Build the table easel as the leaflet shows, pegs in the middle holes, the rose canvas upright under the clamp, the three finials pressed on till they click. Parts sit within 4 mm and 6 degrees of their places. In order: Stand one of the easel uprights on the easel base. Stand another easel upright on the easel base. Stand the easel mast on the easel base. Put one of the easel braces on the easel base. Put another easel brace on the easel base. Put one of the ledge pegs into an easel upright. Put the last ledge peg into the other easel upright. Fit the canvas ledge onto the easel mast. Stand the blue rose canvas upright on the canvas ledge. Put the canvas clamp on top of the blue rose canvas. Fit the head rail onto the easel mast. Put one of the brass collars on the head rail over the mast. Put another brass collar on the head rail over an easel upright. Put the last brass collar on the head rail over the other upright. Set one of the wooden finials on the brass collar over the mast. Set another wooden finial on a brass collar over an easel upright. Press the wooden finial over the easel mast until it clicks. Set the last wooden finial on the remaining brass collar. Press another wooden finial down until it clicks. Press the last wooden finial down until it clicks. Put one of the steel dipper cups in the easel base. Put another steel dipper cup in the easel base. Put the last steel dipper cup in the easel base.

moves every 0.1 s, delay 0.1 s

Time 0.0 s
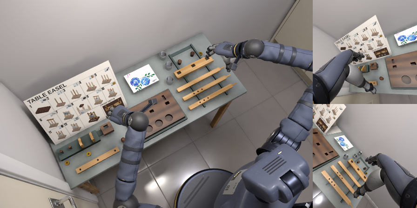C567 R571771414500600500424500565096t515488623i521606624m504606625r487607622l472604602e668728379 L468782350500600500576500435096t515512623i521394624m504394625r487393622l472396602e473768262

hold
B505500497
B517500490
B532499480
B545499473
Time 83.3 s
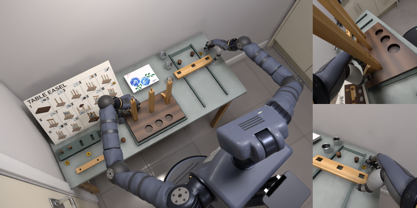C567 R577832464465591479450500587062t515508625i521585625m504585625r487586621l472588609e656783390 L471832379501600497415500447026t515474624i524433626m506433625r490460566l479461560e463787294

L498482504
L498486503
L499492502
hold
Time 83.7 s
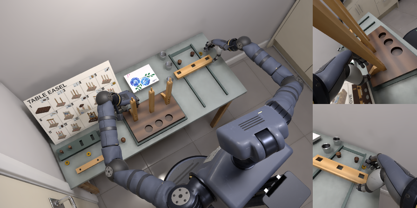C567 R577832464465591479450500587062t515508625i521585625m504585625r487586621l472588609e656783390 L470825381501600497415500447026t515474624i524433626m506433625r490460566l479461560e462784296

L500500500
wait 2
R500500500 L500501500
Re499497499 Le501497499
R500501500e497495498 Le502493499
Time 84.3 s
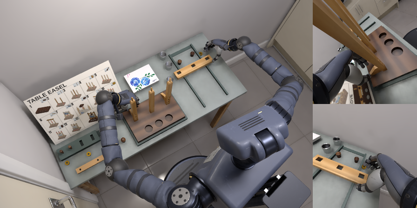C567 R577832464465591479450500587062t515508625i521585625m504585625r487586621l472588609e656783390 L470825381501600497415500447026t515474624i524433626m506433625r490460566l479461560e462784296

Re496494497 Le503491499
Re496493497 Le504490499
Re495491497 Le504489500
Re494490497 Le505488500
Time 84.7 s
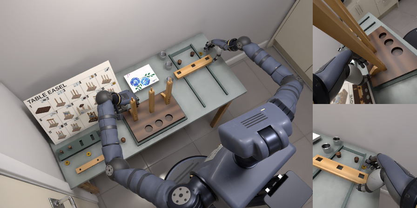C567 R578833464465591479450500587062t515508625i521585625m504585625r487586621l472588609e654780390 L470825381501600497415500447026t515474624i524433626m506433625r490460566l479461560e463780296

Re494490497 Le505487500
Re494490497 Le505486501
Re493490497 Le505486501
Re493490497 Le505486501
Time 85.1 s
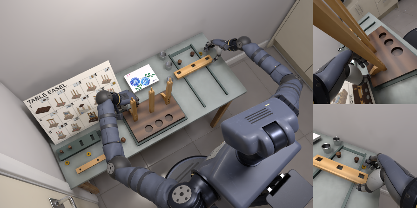C567 R577833464465591479450500587062t515508625i521585625m504585625r487586621l472588609e652776389 L470825381501600497415500447026t515474624i524433626m506433625r490460566l479461560e465774297

R500500499e494491497 Le505488501
R500499500e495492498 Le504490501
Re497494499 L500499500e502493501
R500499500 Le502496500
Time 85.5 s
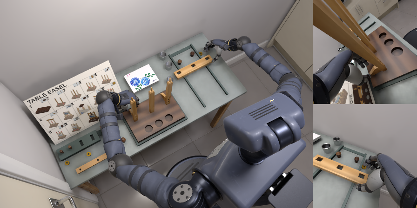C567 R577832464465591479450501587062t515508625i521585625m504585625r487586621l472588609e649772388 L470825381502600497415500447026t515474624i524433626m506433625r490460566l479461560e467768298

hold
hold
L499499499500499500500
L494495499501496501500
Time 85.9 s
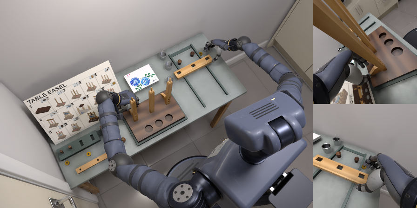C567 R577832464465591479450500587062t515508625i521585625m504585625r487586621l472588609e648771388 L470825381501600497415500447026t515474624i524433626m506433625r490460566l479461560e468767298

L488489500503493503500
L485481507504489504500
L485474513505487505500
L486472516506485507500
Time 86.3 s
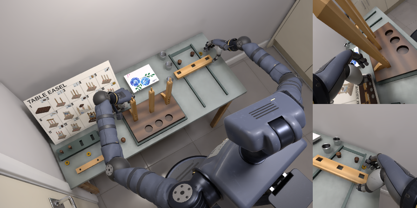C567 R577832464465591479450500587062t515508625i521585625m504585625r487586621l472588609e648771388 L464819383497600502423499436026t515474624i524433626m506433625r490460566l479461560e465767294

L485475514506484507500
L484480510505483506500
L482485505505483505500
L481491500504483504500
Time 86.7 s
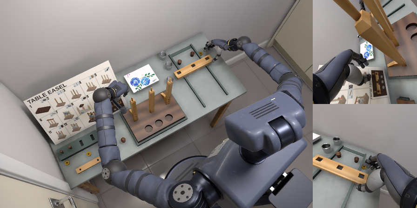C567 R577832464465591479450500587062t515508625i521585625m504585625r487586621l472588609e648771388 L458809389487599507439498421026t515474624i524433626m506433625r490460566l479461560e462765291

L480496495503482503500
L478500491503482503500
L477503487503482502500
L476505483503482501500
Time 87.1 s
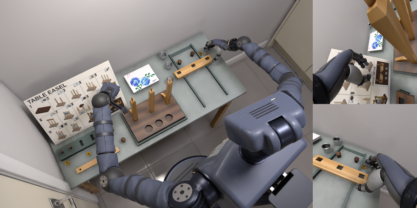C567 R577832464465591479450500587062t515508625i521585625m504585625r487586621l472588609e648771388 L447807386479598508465500406026t515474624i524433626m506433625r490460566l479461560e460766285

L474507480502482501500
L473509478502482500500
L473510476502482500500
L472511473501482500500e499503476
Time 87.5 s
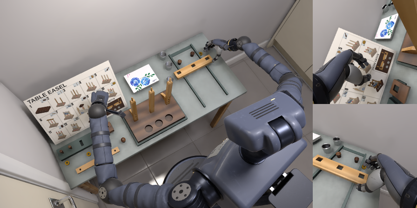C567 R577832464465591479450500587062t515508625i521585625m504585625r487586621l472588609e648771388 L436810377477597505493503400026t515474624i524433626m506433625r490460566l479461560e460769275

L471512471502482499500e499502476
L470513468502482499500
L469513467502482499500
L468512466502482499500
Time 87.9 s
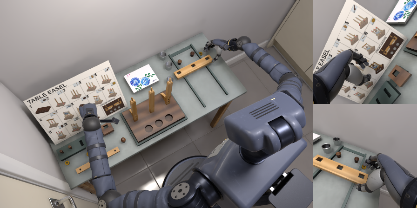C567 R577832464465591479450500587062t515508625i521585625m504585625r487586621l472588609e648771388 L422816364478598501521506402026t515474624i524432626m506433625r490460566l479461560e459771264

L468512464502482499500
L468512463502482498500
L467512463502482498500
L468511463502483499500
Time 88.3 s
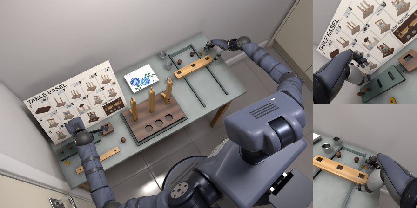C567 R577832464465591479450500587062t515508625i521585625m504585625r487586621l472588609e648771388 L408821348481598499547508412026t515474624i524433626m506433625r490460566l479461560e461772255

L472510467502485499500
L479508475502489500500
L486507483502493500500
L493504492
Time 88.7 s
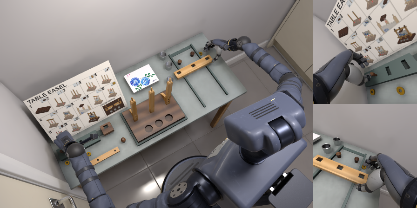C567 R577832464465591479450500587062t515508625i521585625m504585625r487586621l472588609e648771388 L397825335482598499564510424026t515474624i524433626m506433625r490460566l479461560e462772249

L498501497500499500500
L500500500
hold
L500501501
L500509501
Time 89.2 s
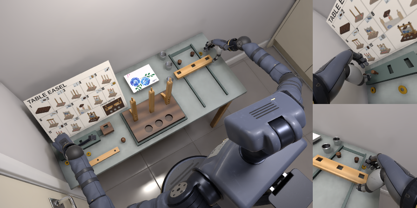C567 R577832464465591479450500587062t515508625i521585625m504585625r487586621l472588609e648771388 L396826334483598499565511425026t515474624i524433626m506433625r490460566l479461560e462772248

L501518501
L501522501
L500519500
L500511500
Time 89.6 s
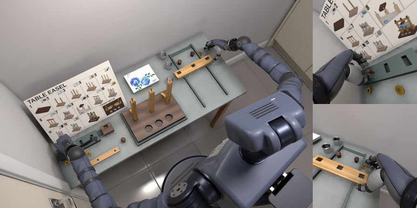C567 R577832464465591479450500587062t515508625i521585625m504585625r487586621l472588609e648771388 L396834334483598499565510425026t515474624i524433626m506433625r490460566l479461560e464774250

hold
hold
Lt500495500i500505500m500503501
Li500506500m500504501
Lt500495500i500506500m500505500
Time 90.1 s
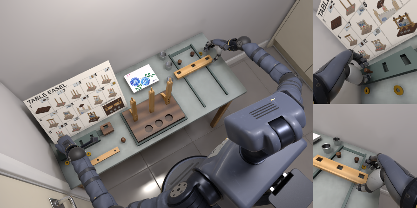C567 R577832464465591479450500587062t515508625i521585625m504585625r487586621l472588609e648771388 L396836334483598499565511425024t515473625i524433626m506434625r490460566l479461560e464775251

Lt500495500i500507500m500506500
Lt500495500i500506500m500506500
Lt500495500i500507500m500505500
Lt500495500i500507500m500506500
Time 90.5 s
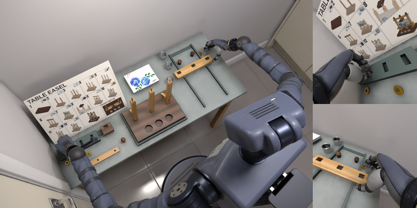C567 R577832464465591479450500587062t515508625i521585625m504585625r487586621l472588609e648771388 L396836334483598499565511425010t515466625i524442626m506441626r490460566l479461560e464775251

Lt500498499i499502499m500502499
Lt500493498i499503498m500503498r500500499l500500499
Lt501488496i498504498m500505497r500500497l500500497
Lt501487495i499505497m500505497
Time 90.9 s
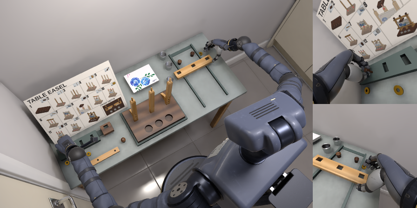C567 R577832464465591479450500587062t515508625i521585625m504585625r487586621l472588609e648771388 L396835334483598499565511425007t515466625i524445626m506443626r490460566l479461560e464775251

Lt501488496i499505498r500500497l501500497
Lm500506497r500500497l501499498
Ll501499498
Lt501490497i498506498r500500497l500500498
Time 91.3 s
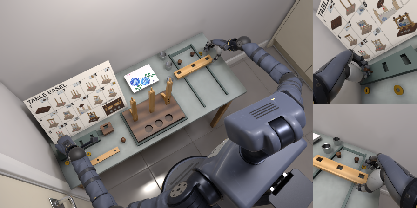C567 R577832464465591479450500587062t515508625i521585625m504585625r487586621l472588609e648771388 L396836334483598499565511425005t516464624i524445626m506443625r490460561l479460556e464775251

L500498500
L500490500r500499497l500500498
L501482500
L506480501499502502500l500499498
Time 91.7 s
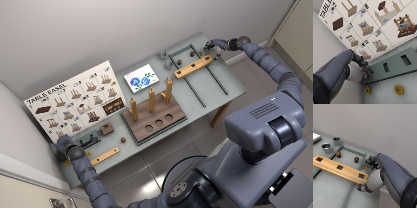C567 R577832464465591479450500587062t515508625i521585625m504585625r487586621l472588609e648771388 L396833334482598499565511425005t516464624i524445626m507443625r490460558l479460553e464775251

L513484502499505505500
L522490504499508508500r499499499
L531494506500510511500
L536497506500512512500l500499499
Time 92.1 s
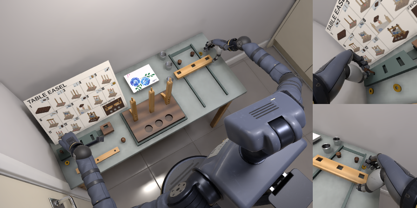C567 R577832464465591479450500587062t515508625i521585625m504585625r487586621l472588609e648771388 L403826336473596500557516419005t516464624i524445626m507443625r490459557l478459552e464774245

L537498506499512513500r500499499
L536500507499512513500
L536501508499513513500
L536501508499513513500
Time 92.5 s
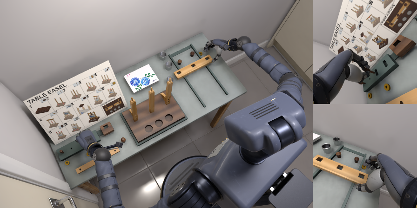C567 R577832464465591479450500587062t515508625i521585625m504585625r487586621l472588609e648771388 L418825339455589505537524410005t516464624i524445626m507443625r490458556l478458551e471778238

L536501507499512513500e515508490
L536501507499512513500
L536502507499512514500
L536502508500513514500
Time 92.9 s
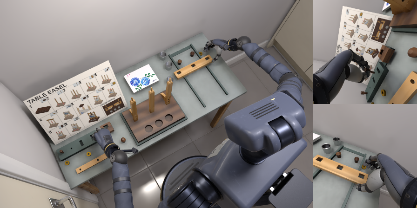C567 R577832464465591479450500587062t515508625i521585625m504585625r487586621l472588609e648771388 L432825342441580513517528405005t516464624i524445626m507443625r490458556l478458551e478782234

L535502508499513513500
L535502507499512513500
L535502507499512513500
L535502508499513513500
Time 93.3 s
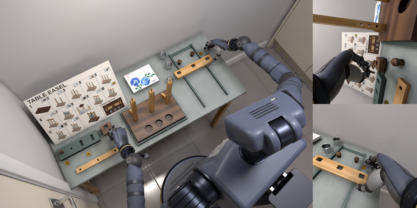C567 R577832464465591479450500587062t515508625i521585625m504585625r487586621l472588609e648771388 L449826346428564526489527404005t516464624i524445626m507443625r490458556l478458551e486786231

L534502508500513514500
L534503508500512513500
L534502508499512513500e514506499
L534502508499512514500e512505500
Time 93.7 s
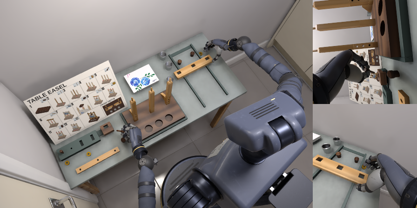C567 R577832464465591479450500587062t515508625i521585625m504585625r487586621l472588609e648771388 L465826350423549540466522408005t516464624i524445626m507443625r490458556l478458551e495790230

R500500500 L533502508499513514500e515505500
L533502509499513513500e516505501
L534502509499512513500e514505502
L533502509499512513500
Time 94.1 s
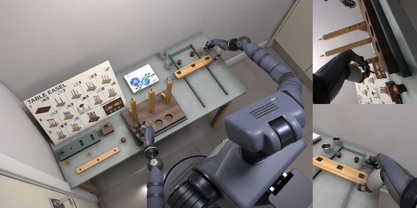C567 R577832464465591479450500587062t515508625i521585625m504585625r487586621l472588609e648771388 L480826354423533554446511417005t516464624i524445626m507443625r490458556l478458551e502792230

L532502509499512513500
L532502509499513513500t500489496i499505498m499505498r500499500
L533501510500513513500
L532501510499512513500
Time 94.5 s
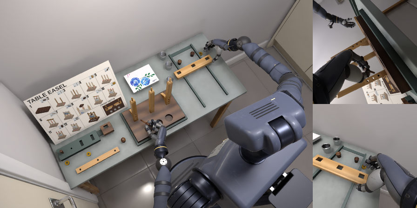C567 R577832464465591479450500587062t515508625i521585625m504585625r487586621l472588609e648771388 L494826359429519568430497428005t516464624i524445626m506443625r490457556l478458551e506794232

L532501511499512513500
L531500511499513514500e493502510
L532501511499513513500e488502513
L530501513499512513500
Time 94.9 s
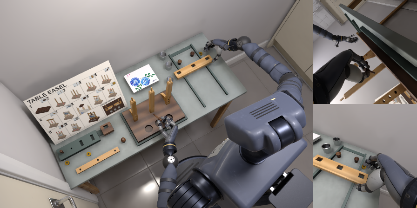C567 R577832464465591479450500587062t515508625i521585625m504585625r487586621l472588609e648771388 L509826364441506580420480443005t515464624i524445625m506443625r490457556l478458551e507796235

L530500514499512513500
L528500514499512513500
L524500513499511511500
L516500513499508508500
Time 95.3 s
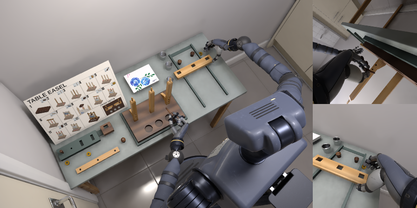C567 R577832464465591479450500587062t515508625i521585625m504585625r487586621l472588609e648771388 L523826371456496590417463457005t515464624i524445625m506443625r490457556l478458551e499796244

L510500512499506506500
L504500507
L501500502
hold
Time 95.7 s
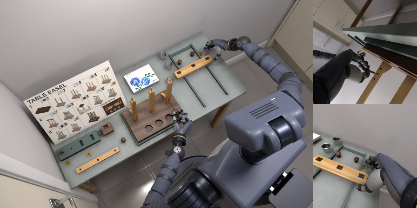C567 R577832464465591479450500587062t515508625i521585625m504585625r487586621l472588609e648771388 L527826375462494592418457464005t515464624i524445625m506443625r490457556l478458551e493796253

hold
L498500503501502500500
L496501506502503501500
L495501508
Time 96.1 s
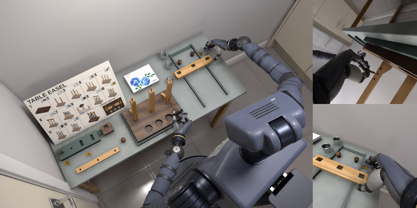C567 R577832464465591479450500587062t515508625i521585625m504585625r487586621l472588609e648771388 L527826376464493593417457465005t515464624i524445625m506443625r490457556l478458551e493796253

L495500509
L494499509
L495500507
L496500506
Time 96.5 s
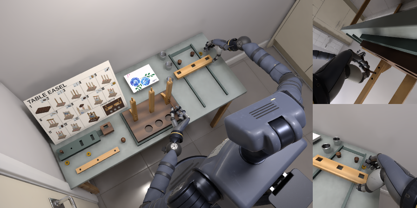C567 R577832464465591479450500587062t515508625i521585625m504585625r487586621l472588609e648771388 L525826379465492593417457465005t515464624i524445625m506443625r490457556l478458551e494796255

L497500506
hold
L499500501
hold
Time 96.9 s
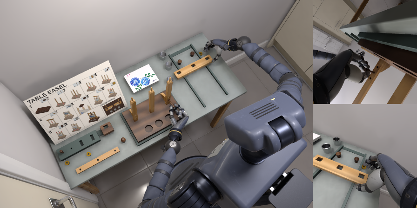C567 R577832464465591479450500587062t515508625i521585625m504585625r487586621l472588609e648771388 L523826382465492593417457465005t515464624i524445625m506443625r490457556l478458551e493796257

hold
L497500505
L494500510t499490497
L493499512
L493500511
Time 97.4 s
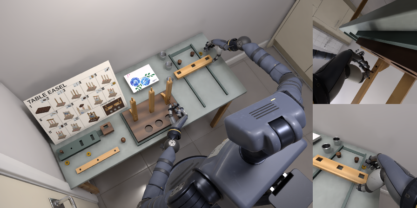C567 R577832464465591479450500587062t515508625i521585625m504585625r487586621l472588609e648771388 L522826384465492593417457465005t515464624i524445625m506443625r490457556l478458551e493796259

L495500510
L496500508
L498500504
hold
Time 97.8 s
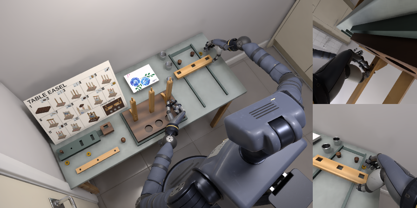C567 R577832464465591479450500587062t515508625i521585625m504585625r487586621l472588609e648771388 L520826388465492593417457465005t515464624i524445625m506443625r490457556l478458551e492796263

hold
Lt500492498i499504499m500504498
Lt500497499i500501499m500502499
Lt500501500i500499500m500499500
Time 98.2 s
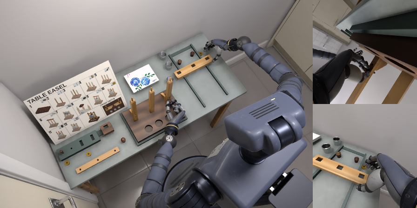C567 R577832464465591479450500587062t515508625i521585625m504585625r487586621l472588609e648771388 L519826389465492593417457465005t515464624i524445626m506443625r490457556l478458551e492796263

Lt500502500i500498500m500498500
Lt500503500i500497500m500497500
Lt500504500i500496500m500496500
Lt500508500i500489500m500492500r500502503l501502502
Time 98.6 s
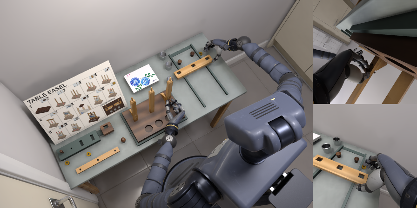C567 R577832464465591479450500587062t515508625i521585625m504585625r487586621l472588609e648771388 L519826389465492593417457465011t515467624i524442625m506440625r490457556l478458551e492796263

Lt500506500i500491500r500501503l501503503
Lr500502507l500502505
Lr500500504l500501504
Lr500500504
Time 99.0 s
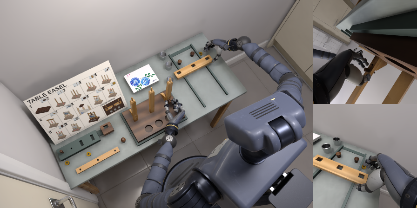C567 R577832464465591479450500587062t515508625i521585625m504585625r487586621l472588609e648771388 L519826389465492593417457465026t515473624i524433625m506433625r490459561l478461555e492796263

Lm501500500r500500502l501500502
Lr500500502
Lr500500502l500500502
hold
L500500498r500501501
L503501491r500501501
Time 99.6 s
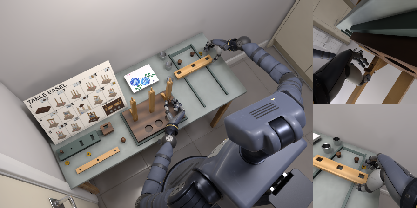C567 R577832464465591479450500587062t515508625i521585625m504585625r487586621l472588609e648771388 L519826389465492593417457465026t515474624i524433625m507432625r490459565l478461559e492796263

L506501482
L502501478501498498500
L494500478501496495500
L484498479502492491500
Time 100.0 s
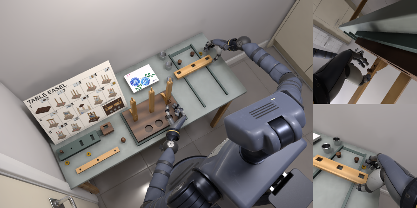C567 R577832464465591479450500587062t515508625i521585625m504585625r487586621l472588609e648771388 L520827381463493593416459463026t515474624i524433625m507432625r490460566l478461559e495797256

L474498481502489489500
L470499481502488488500
L468498482503487487500
L468498483503486487500
